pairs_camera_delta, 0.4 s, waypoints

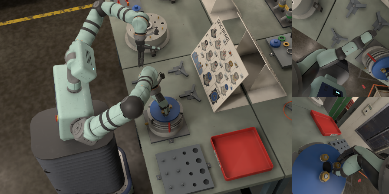R 86 66 1828, 7 60 80, 53 66 -53, 25, tips 13 20 105, 18 58 105, 3 58 106. L -19 -178 1915, 3 98 -21, 12 -21 -97, 71, tips 101 -4 42, 19 -89 104, 4 -85 108. Base. Camera 2545, -7 -59 -80

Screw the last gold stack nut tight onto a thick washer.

R: position x=-1 y=-1 z=+0 rotation rx=-3.5 ry=-29.4 rz=-39.8 grip=+1 thumb thumb_x=-1 thumb_y=+0 thumb_z=+0 index index_x=+0 index_y=+1 index_z=+0 middle middle_x=+0 middle_y=+0 middle_z=+0 | L: position x=+0 y=+0 z=+0 rotation rx=+0.1 ry=+0.0 rz=+0.0 grip=+1 thumb thumb_x=+0 thumb_y=+0 thumb_z=+0 index index_x=+0 index_y=-1 index_z=+0 middle middle_x=+0 middle_y=-1 middle_z=-1 | base forward=+0 left=+0 turn_left=+0.0
